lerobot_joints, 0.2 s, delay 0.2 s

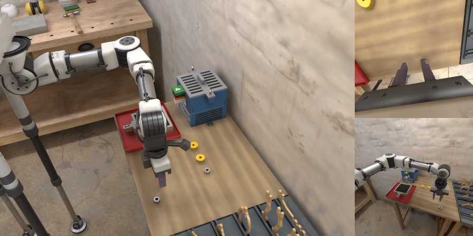R joints -11 93 94 100 -92 -86 -99, 647 -320 68, 0 0 -100, 20 -98 0, 35. Torso joints 682. Base. Camera 653 -978 865, 7 76 -65, 99 -14 -6
{"j1.pos": -11.5, "j2.pos": 92.6, "j3.pos": 93.7, "j4.pos": 99.6, "j5.pos": -92.1, "j6.pos": -86.1, "j7.pos": -99.3, "grip.pos": 32, "t1.pos": 682.1, "forward.pos": 0.0, "left.pos": 0.0, "turn_left.pos": 0.0}

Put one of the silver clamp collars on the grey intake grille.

{"j1.pos": -6.0, "j2.pos": 89.8, "j3.pos": 95.4, "j4.pos": 97.5, "j5.pos": -89.2, "j6.pos": -84.7, "j7.pos": -102.8, "grip.pos": 32, "t1.pos": 682.2, "forward.pos": 0.0, "left.pos": 0.0, "turn_left.pos": 0.0}
